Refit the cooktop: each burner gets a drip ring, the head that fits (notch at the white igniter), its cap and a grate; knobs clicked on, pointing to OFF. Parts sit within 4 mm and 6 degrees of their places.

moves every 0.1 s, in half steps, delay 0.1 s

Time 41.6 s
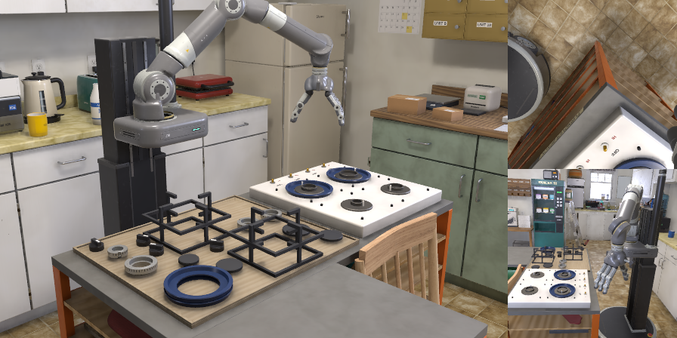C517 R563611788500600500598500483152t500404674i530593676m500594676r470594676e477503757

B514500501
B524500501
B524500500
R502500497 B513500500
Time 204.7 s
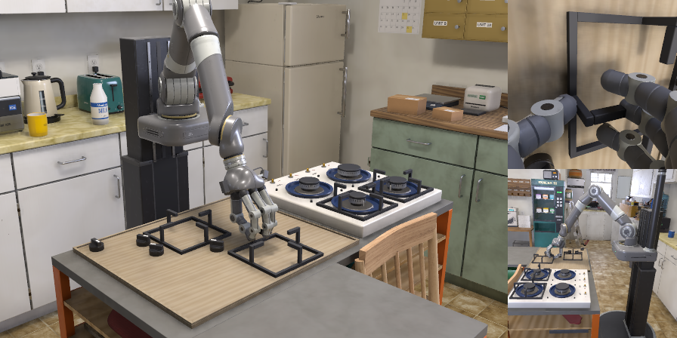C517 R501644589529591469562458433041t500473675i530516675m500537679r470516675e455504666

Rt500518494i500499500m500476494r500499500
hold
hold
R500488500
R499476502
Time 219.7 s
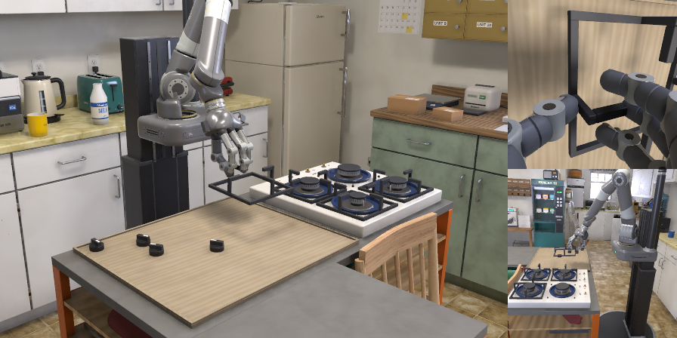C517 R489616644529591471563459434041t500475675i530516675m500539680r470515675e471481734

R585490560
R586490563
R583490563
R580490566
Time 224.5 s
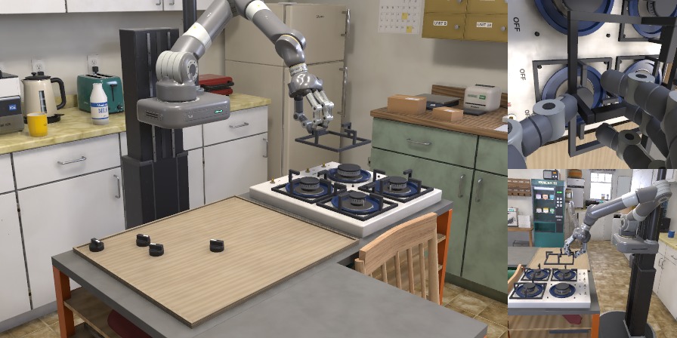C517 R551597701530590470564457436041t500474676i530516675m500538679r470515675e478498797

R521496484498482499500
R523496481498480499500
R524496479498478496500
R522496483498480496500
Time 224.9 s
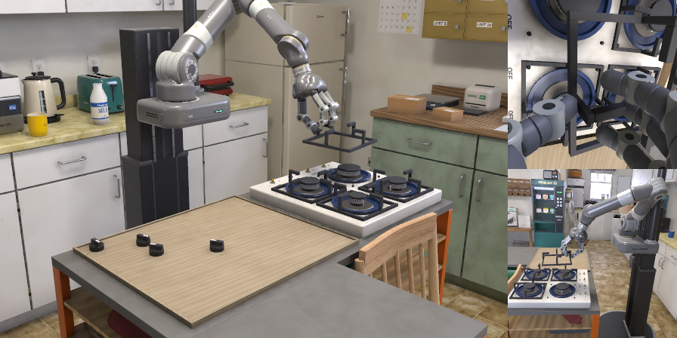C517 R556597697534591475573457447041t500474676i530516675m500538679r470515675e483495790

R517494487499484497500
R511494493499488497500
R505494496
hold
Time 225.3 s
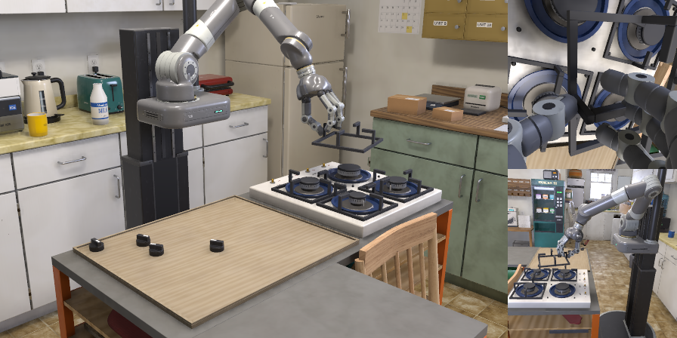C517 R559597695537591478578458454041t500474676i530516675m500538679r470515675e486493786

hold
R500496500
hold
Re496488491
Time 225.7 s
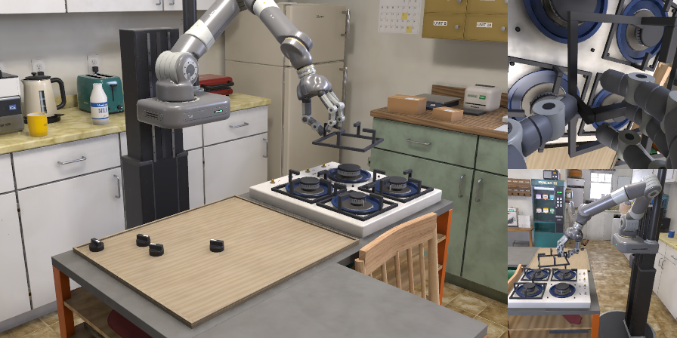C517 R559597695537590478578457453041t500474676i530516675m500538679r470515675e486493786

Re490474478
Re484462468
Re478450455
Re473438440
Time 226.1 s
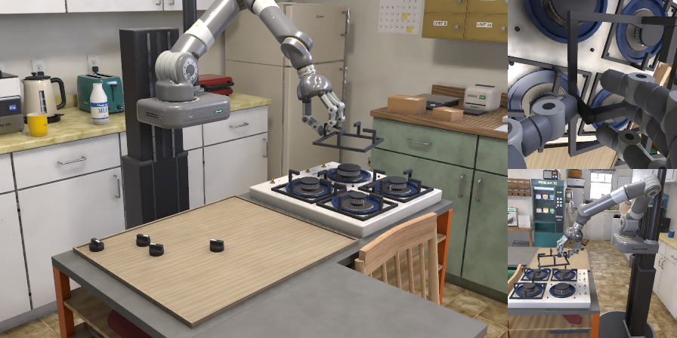C517 R559597695537590478578457453041t500474676i530516675m500538679r470515675e485492785

Re467424427
R497500501497500494500e460418423
R496504502494500490500e455414415
R499506502491500483500
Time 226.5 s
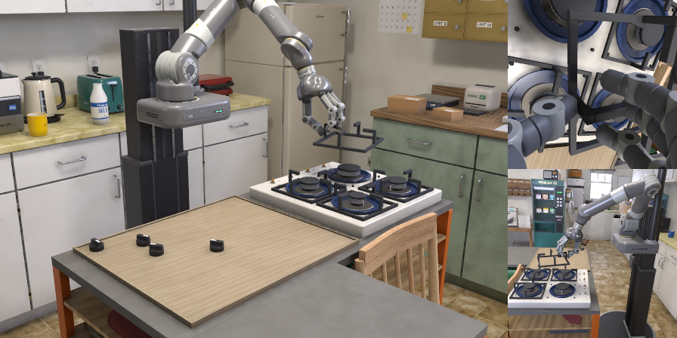C517 R559598695539589477576455454041t500474676i530516675m500538679r470515675e481483776

R496510502490500482500
R498512508489500484500e485482482
R495512504489500487500e490490489
R492512502492500486500e499506509
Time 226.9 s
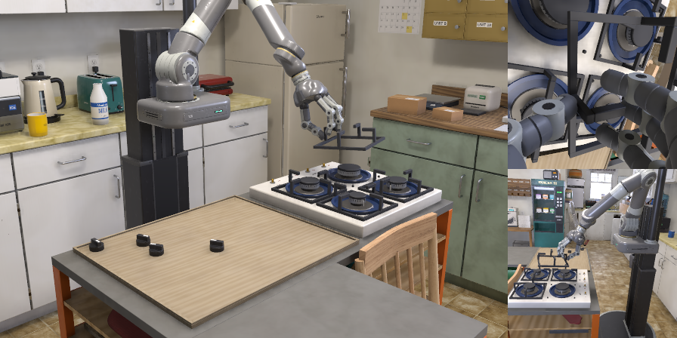C517 R559601696547584472572445457041t500474676i530516675m500538679r470515675e478479772

R492512505492502486500
R498510503489502484500e513550564
R499508502489500484500e517558566
R499506502492500486500e512552558
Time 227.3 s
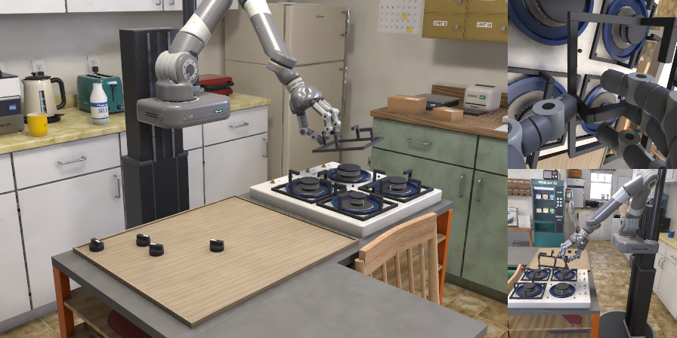C517 R558605696554577467566436460041t500473676i530516675m500538679r470515675e481486781

R504504516499504495500e498522531
R509504531502508504500e485488498
R512506542505510508500e478464466
R512506547505510508500t500516495i500499500m500473492r500499500e479452437
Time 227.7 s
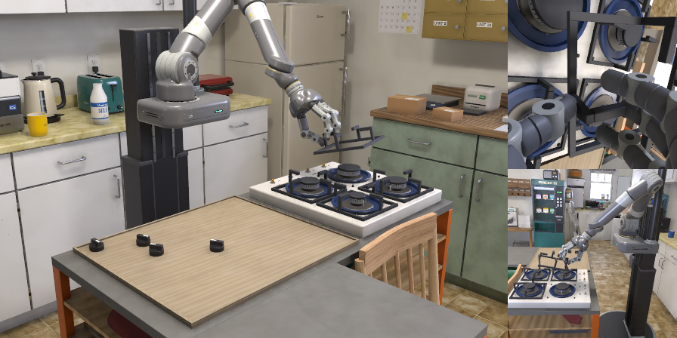C517 R560607700553577465564436457041t500473676i530516675m500538679r470515675e479484780

R514502543505510508500e486448422
R513500538506508506500e495452414
R512500535504508505500e500466414
R513500538504508505500e505476421
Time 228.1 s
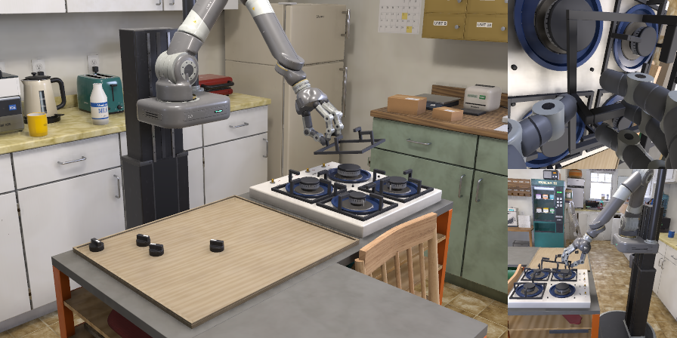C517 R562608709545582466565443449041t500473676i530515675m500537679r470514675e477474762

R522500553506512506500e512484425
R526498557508514507500e515496446
R519502555509512508500t500515495i500501500m500475492r500501500e518506473
R513504552509510508500e519510488
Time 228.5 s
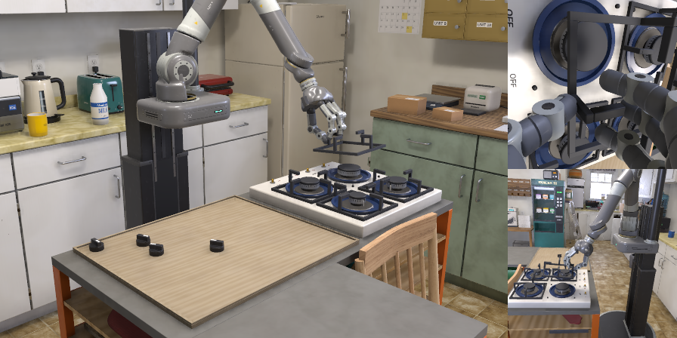C517 R566610719536587466563450441041t500473676i530515675m500537679r470514675e480472750

R511504544508508507500e517510494
R509512528505506503500e520514502
R505528512e524520514
R501540503t500516495m500474492r500499500e527524521
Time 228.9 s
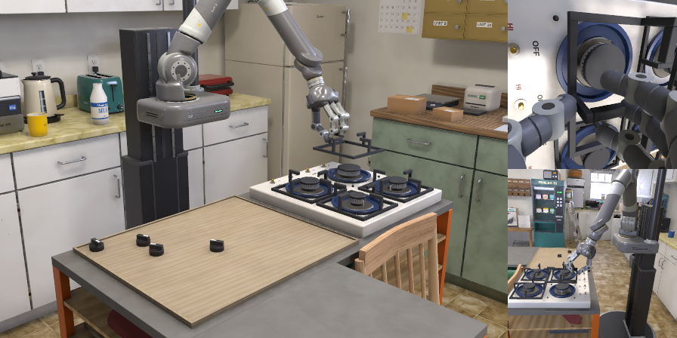C517 R568614728529590469562457434041t500473676i530516675m500537679r470515675e485475749

R499538502e524524521
R498528499e518520520
R498518499e510514518
R498508499498500499500e507510516
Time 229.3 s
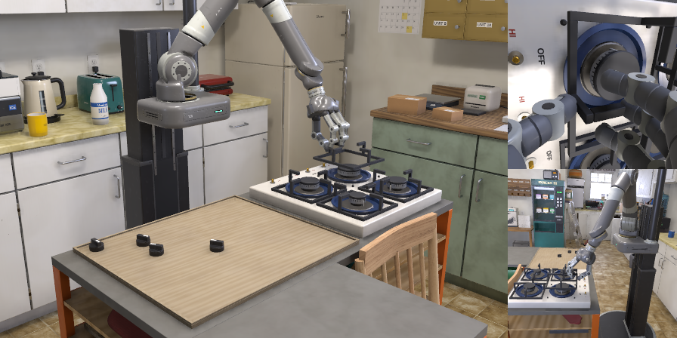C517 R568622728529590469562457434041t500473676i530516675m500537679r470514675e490479752

Re499504513
hold
hold
R499496502
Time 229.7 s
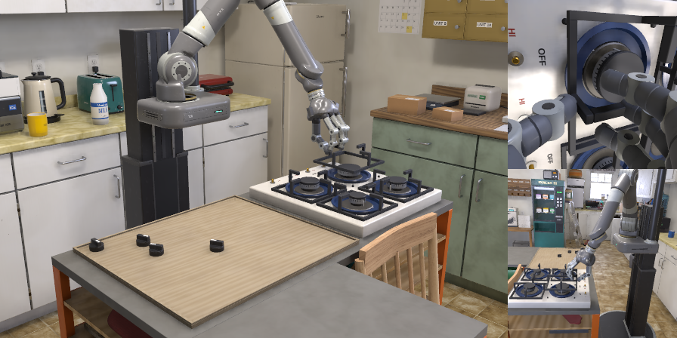C517 R568623728529591469562458434041t500473676i530516675m500537679r470514675e490480752

R499502502
R500512500
R500524500
R502536501498498496500
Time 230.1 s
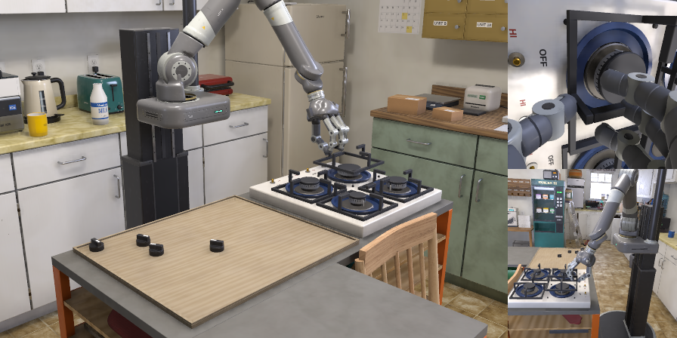C517 R568625728529591469562458434041t500473676i530516675m500537679r470514675e492482754

R502536501
R499528502
R500516500
R500508500
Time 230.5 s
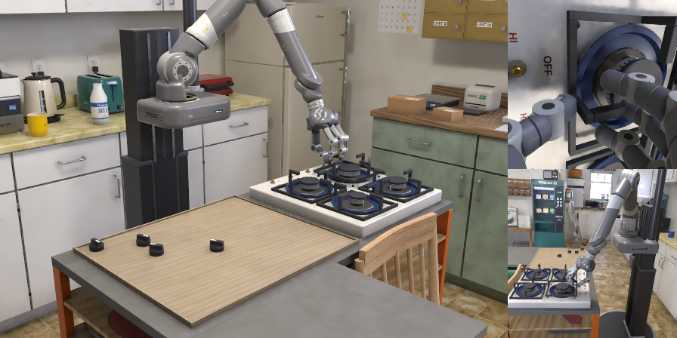C517 R569633728530590469563457435041t500473676i530516675m500537679r470514675e496487759

R499504502
R499502502
R498504499
R499506497
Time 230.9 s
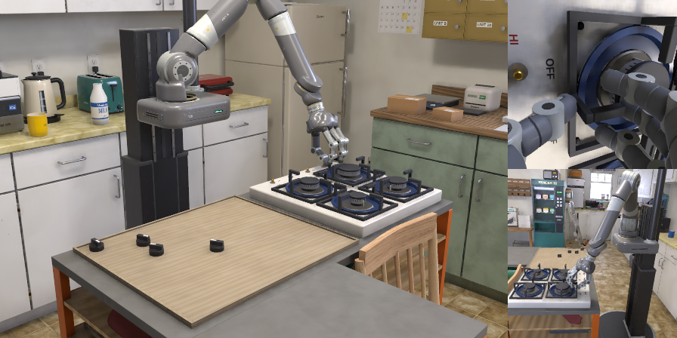C517 R569635728530590470563457435041t500473676i530516675m500537679r470514675e497488760

R500506500
hold
hold
R500500500500500500500t500509498m500485497
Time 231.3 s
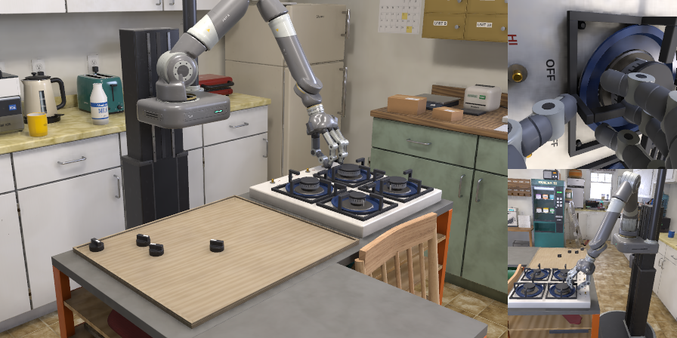C517 R569636728530590469563457435041t500473676i530516675m500538679r470514675e498489761

Rt500501500m500499500
Rt500498500i500501500m500501500r500501500
Rt500497500i500503500m500502500r500503500
Rt500496499i500505500m500503499r500505500
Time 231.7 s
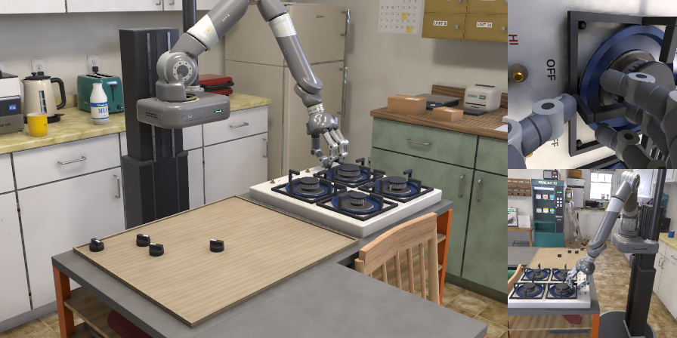C517 R569636728530590470563457435046t500471676i530517675m500540680r470515675e498489760

Rt500492500i500512501m500505499r500512501
Rt500487500i500518502m500510499r500520502
Rt500490500i500516502m500505499r500518502
Ri500511502m500500499r500512502
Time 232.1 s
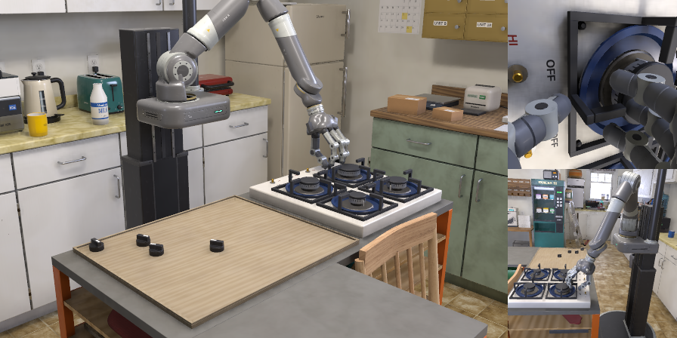C517 R569636728530590469563457435062t500462676i530531677m500547679r470530677e498489761

Rm500495500r500506501
Ri500503501m500494500
Rm500494500
Ri500501500
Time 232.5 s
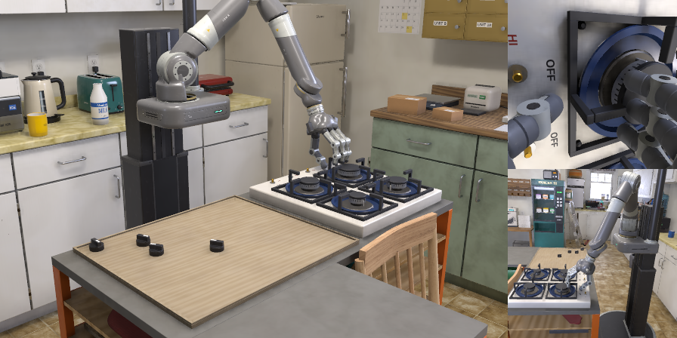C517 R569636728530590469563457435061t500459676i530539678m500543678r470539678e498489761

hold
R498490499t500505500i500495500m500495500r500495500
R498474499m500499500
R492454490500510500500t500505500i500495500
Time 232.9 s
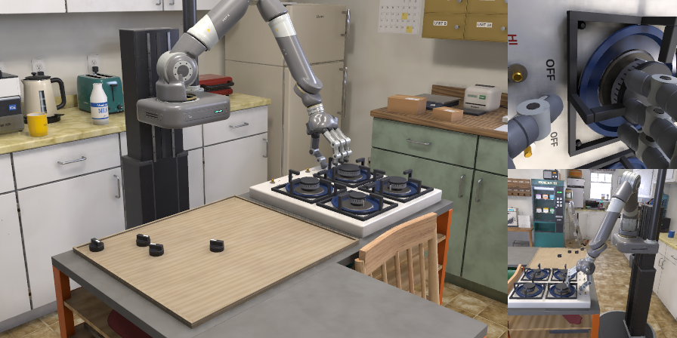C517 R569634728530590469563457435055t500461676i530536678m500539678r470536678e496487759

R481436470502526501500t500505499m500496499
R468438448504536505500t500511498i500495499m500492499r500495500
R455456427506544506500t500501500i500499500m500497500r500499500
R447472413507548504500i500501500m500498500
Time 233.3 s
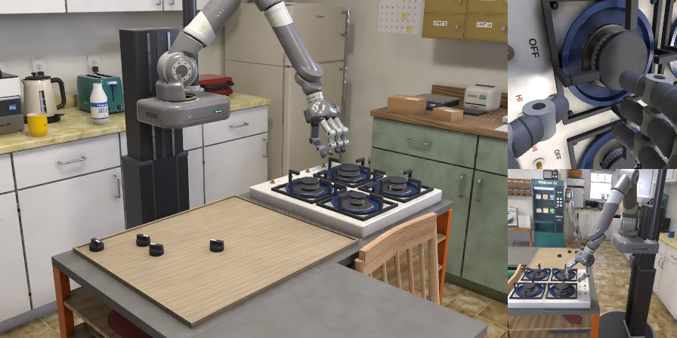C517 R562621717520592465545460420043t500468675i530532678m500534678r470532678e490478749

R445482409507548504500
R443490408507546504500
R444496406507544504500
R444500406506544501500
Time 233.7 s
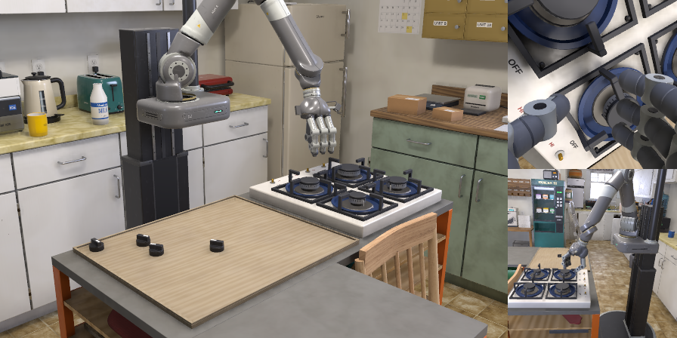C517 R550619700508594466519465408046t500465676i530533678m500534678r470533678e487475739

R445502409506546501500t500499500
R443502408506546501500
R444502406506544501500
R444504406505544499500
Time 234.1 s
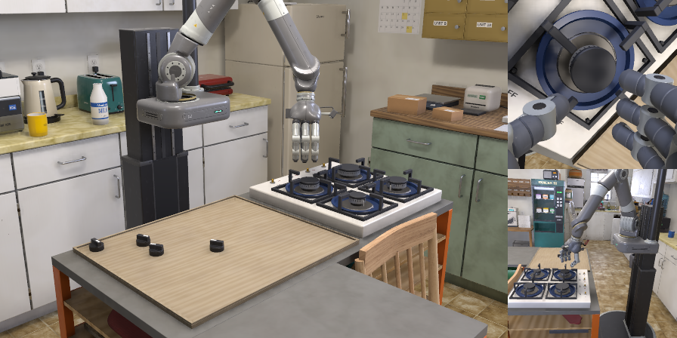C517 R538619680496595470486470406047t500465676i530534678m500534678r470533678e487475728

R443504408505544499500
R443504408505544499500
R441504407506544497500
R442504405505544496500
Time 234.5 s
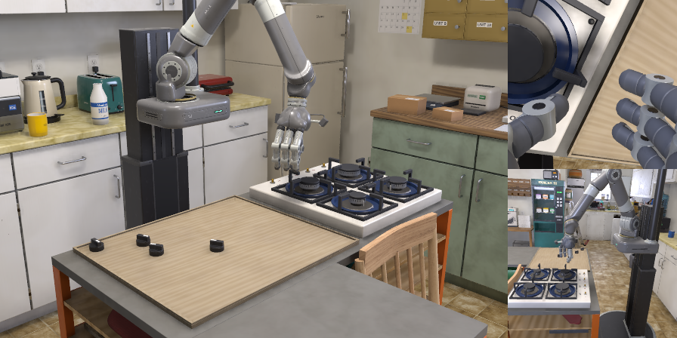C517 R525620660488597477455474415047t500464676i530534678m500534678r470533678e487477716

R441504407505544496500
R443504408505544496500
R441504407505546496500
R442504405503546495500
